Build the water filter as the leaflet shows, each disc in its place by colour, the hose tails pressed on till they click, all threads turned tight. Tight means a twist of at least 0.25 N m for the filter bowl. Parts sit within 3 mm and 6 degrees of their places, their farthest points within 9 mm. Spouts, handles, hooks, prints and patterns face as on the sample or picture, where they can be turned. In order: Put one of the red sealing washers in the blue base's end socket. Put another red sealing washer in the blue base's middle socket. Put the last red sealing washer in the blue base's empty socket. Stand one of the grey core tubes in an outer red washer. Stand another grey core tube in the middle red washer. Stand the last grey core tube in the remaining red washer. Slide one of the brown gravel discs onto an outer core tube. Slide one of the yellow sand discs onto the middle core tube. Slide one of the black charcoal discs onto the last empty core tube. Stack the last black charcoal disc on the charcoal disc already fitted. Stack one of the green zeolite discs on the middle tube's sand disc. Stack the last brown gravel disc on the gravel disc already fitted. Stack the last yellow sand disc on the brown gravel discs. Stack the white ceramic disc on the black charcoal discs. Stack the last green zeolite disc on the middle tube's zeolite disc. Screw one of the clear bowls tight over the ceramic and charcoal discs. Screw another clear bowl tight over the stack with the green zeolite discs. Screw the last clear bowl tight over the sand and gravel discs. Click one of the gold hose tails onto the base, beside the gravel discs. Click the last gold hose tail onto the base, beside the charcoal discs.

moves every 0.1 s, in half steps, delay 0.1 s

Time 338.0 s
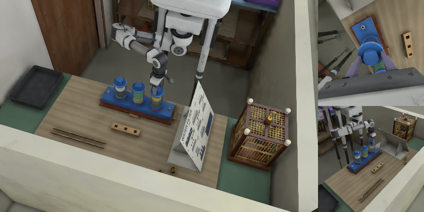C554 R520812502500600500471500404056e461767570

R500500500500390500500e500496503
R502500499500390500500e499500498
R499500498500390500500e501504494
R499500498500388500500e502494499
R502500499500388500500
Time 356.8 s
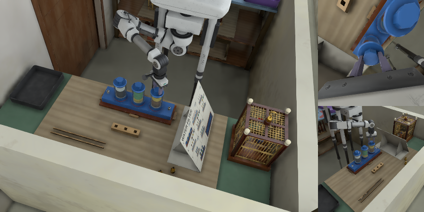C554 R521813502499600500455499589041e466747574

R499500498499536498500e505490507
R499500498500520500500
R500500500500510500500
hold
hold
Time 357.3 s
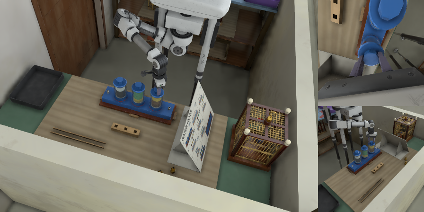C554 R521813502500600500475500597041e467746575

R502500499500502500504
R502500499500502500515
hold
hold
hold
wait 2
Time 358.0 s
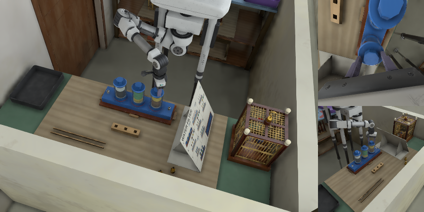C554 R521813502500600500476500597056e467746575

hold
hold
R500500500500500500479
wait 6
R500500500500500500494
R500500500500506500500e494512499
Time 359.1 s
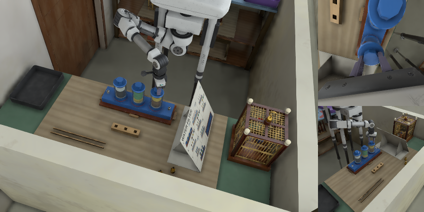C554 R521813502500600500476500597041e467746575

R499500498500514500500e489526495
R497500500500518500500e491528497
R498500501500514500500
hold
R500500500
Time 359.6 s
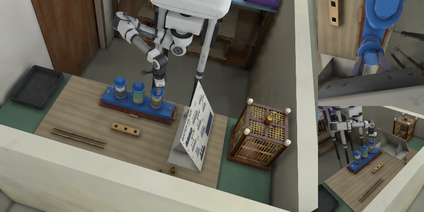C554 R521813502500600500482500598041e465751574

R500500500500506500500
R500500500500506500515
hold
hold
hold
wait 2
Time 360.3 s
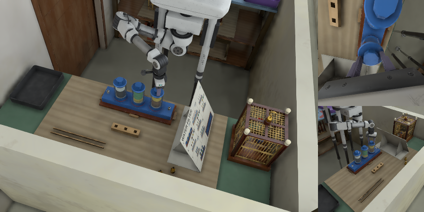C554 R521813502500600500484500599056e465750574

hold
hold
R499478498
R497456492500498497500
R488446465501496494500
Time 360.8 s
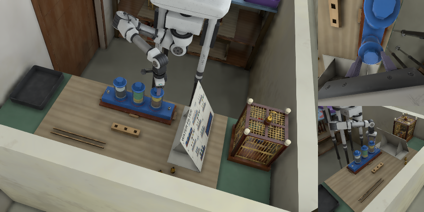C554 R520809501501600500484500599056e466749575

R479454434500494493480
R470484408501494492500e490512434
R468514398503492491500
R476534395501492492500
R489542393500492490500
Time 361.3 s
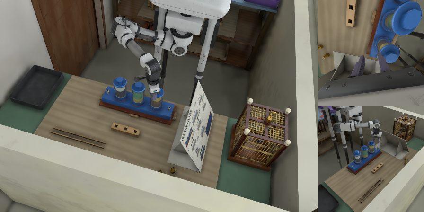C554 R514807479508600503478499598036e465752557

R503546393500494490500
R516548394501494492500
R527548396500492493500
R536546397500492490500e525544400
R542546400500494490500e532546402
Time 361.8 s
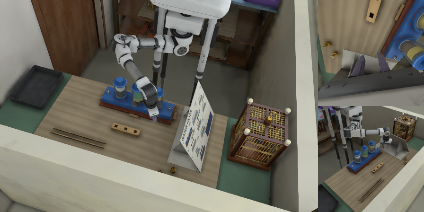C554 R519819452517598506472499596036e469761531

R546546402501494492500e540544404
R552546403501492492500
R555546403501492492500
R553546405501494492500
R553546405500494493500
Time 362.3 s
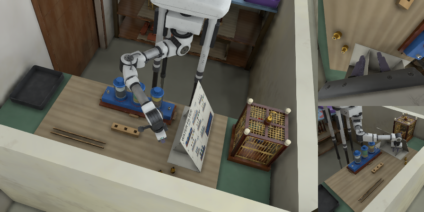C554 R532830427524597510466499594036e482772506

R553546405500494493500
R554548406501494492500
R550548414501494492500
R543550429500494493500
R527546455499496496500
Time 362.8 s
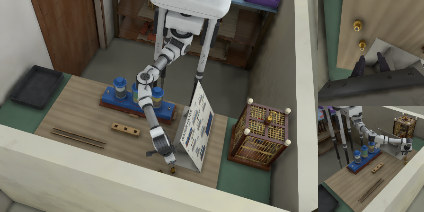C554 R545842405530594514461500592036e506781486

R513538476
R503522491500500500500
hold
hold
hold
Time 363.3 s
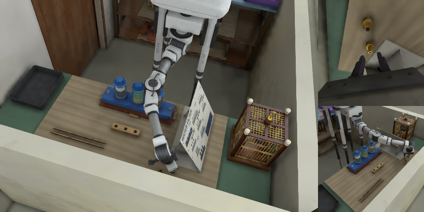C554 R546847402531594514460500592036e512784483

hold
R503510500
R504520499
R504532499
R502538499
R500534500
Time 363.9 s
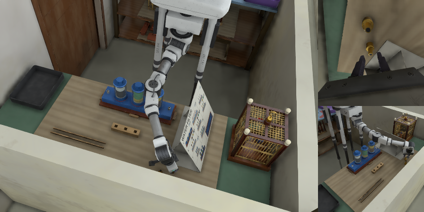C554 R547851402531594514460500592036e513786483

R500524500
R500512500
hold
hold
R500500500500500500464
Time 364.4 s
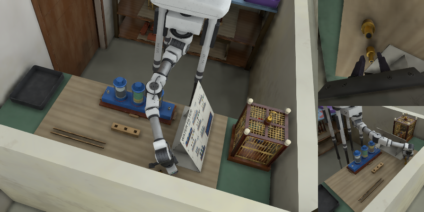C554 R547857402531594514460500592036e514789483

hold
hold
hold
hold
hold
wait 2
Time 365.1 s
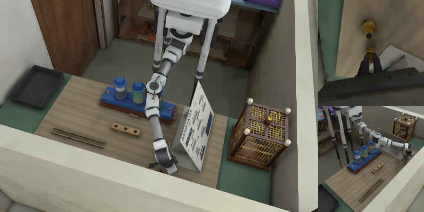C554 R547857402531594514460500592012e514789483

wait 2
R496482505500494500500
R491464511500488500500
R476458532500478500500
R463466552500470500500
R454476566500464500500
R457480571500460500500
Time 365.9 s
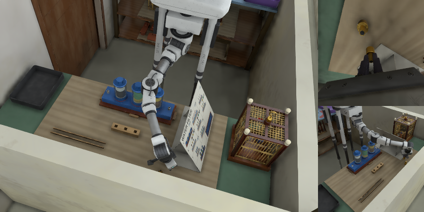C554 R543850408528594518447500585012e506785486

R462484575500460500500
R468482573500460500500
R474482574502460499500
R481482574502462499500
R488482577502462499500
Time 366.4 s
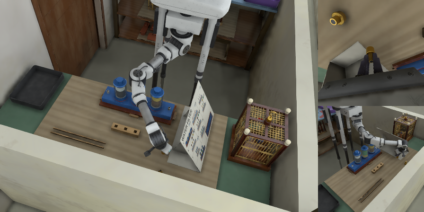C554 R532844429520594527419500558012e488780500

R492482576500460500500
R495482577500460500500
R500482578501462502500
R505480577503462500500
R509480579502460499500
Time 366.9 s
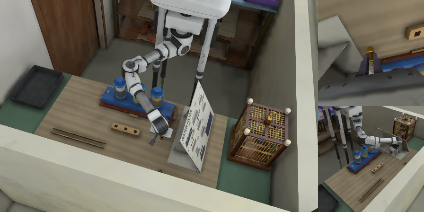C554 R531840447510594532405500530012e480777508

R512482580502460499500e475494534
R516482579500462500500e478488532
R518482578500462500500e485460527
R519482580500462500500e492448523
R520480581503462500500
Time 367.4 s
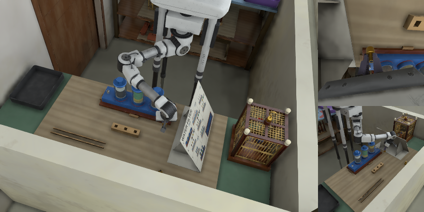C554 R534836467498594533400500495012e475771517

R520480578503460500500
R519482577502460499500
R518484575500462500500
R516490569500466500500
R516500557502470499500
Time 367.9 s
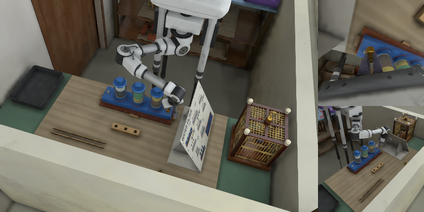C554 R539830490485594530410499457012e472764523

R509512538502478499500
R505520518500486500500
R502516506
R501506502500498500500
hold
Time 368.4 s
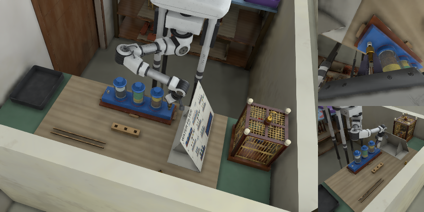C554 R541833497481594528417500445012e472765523

hold
R500506500
R500514500
R500520500
R500524500
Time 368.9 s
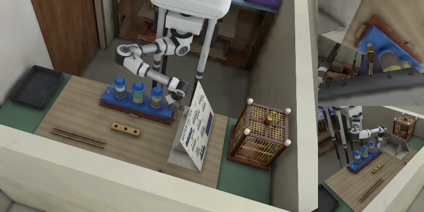C554 R541835497481594528417500445012e472766523

R499526498
R500526500
R502524499
R500524500e499520498
R500524500
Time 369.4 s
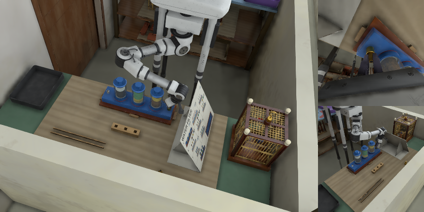C554 R541842497481594529417500445012e472770521

R500530500
R500532500
hold
hold
R498516501
R498506501
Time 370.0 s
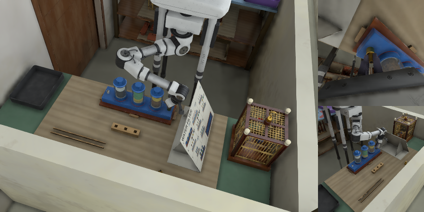C554 R541842497480594528417499444012e472770521

R498500501
R500496500
hold
hold
R500496500500500497520
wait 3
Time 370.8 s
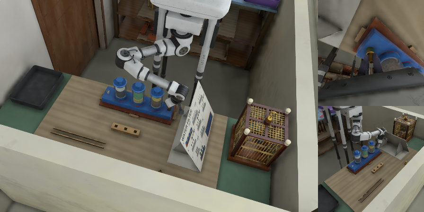C554 R541842497480594529417500445012e472770521

hold
hold
R500500500500500500500
hold
R500500500
hold
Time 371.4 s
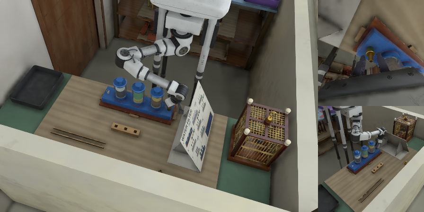C554 R541842497481594529417500445032e472770521

hold
R499480498500506500500
R497460492499512498500
R490454478499522498500
R483464461499532498504
R475480447497538500500
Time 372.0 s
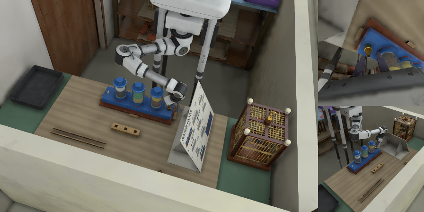C554 R539834492486594530409500458032e471766524

R473494441497540500500
R474502438497540500500
R477506436497540500500
R482508435497540500500e504514488
R483508434497540500500e506516484
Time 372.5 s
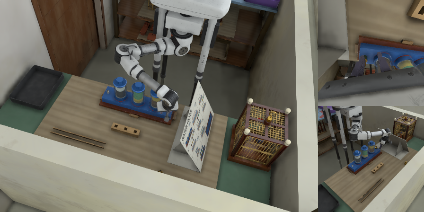C554 R533834476498595531400500493036e471767524

R485508433498540501500
R488508433497540502500
R491508431496540501500
R494508431496540501500
R495508430497540500500
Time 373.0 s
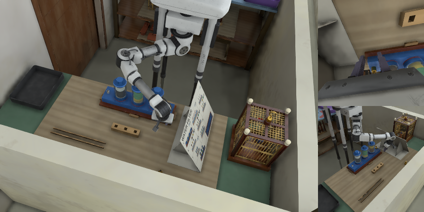C554 R530836458508596528404500529036e474769518

R497508429497540502500
R496508427497540502500
R499508428497540502500
R499508428498540501500
R500508427498538501500
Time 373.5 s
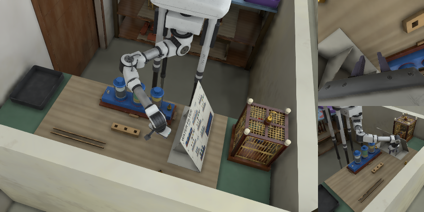C554 R529838440516596522421499561036e480771509

R500506427497538502500
R500506427497540502500
R500508427497540502500
R500508427497540502500
R500508427497540502500
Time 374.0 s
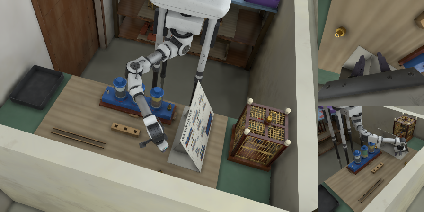C554 R529840422520597514445500583036e487773501

R500508427500540503500
R500510427500540503500
R500512430498540504500
R500516437498536504500
R499520447498532501500
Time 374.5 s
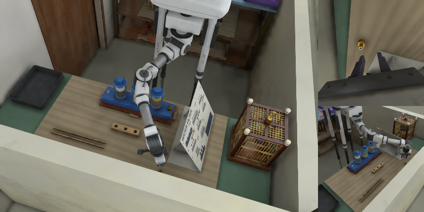C554 R530843402521598505481499598036e502776489

R499526464498524501500
R499526481498516501500
R500516493498508501500
hold
R500500500
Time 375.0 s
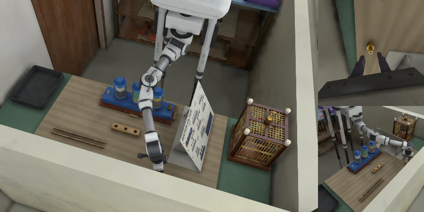C554 R530847397521598501494500600036e506779486

hold
R500502500
R500510500
R500522500
R500534500
R502540499
